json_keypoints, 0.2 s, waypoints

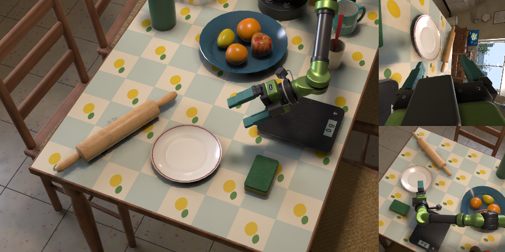R 603 72 892, 46 -78 -43, 22 -37 91, 93. Camera 1575 419 2180, -54 -28 -79, -40 91 -5
{"arm": {"points": [548.0, 166.1, 942.6, 590.6, 93.0, 840.5, 614.9, 51.6, 942.6]}}

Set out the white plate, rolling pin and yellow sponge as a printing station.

{"arm": {"points": [546.9, 166.0, 945.3, 589.4, 92.9, 842.9, 613.8, 51.3, 946.2]}}
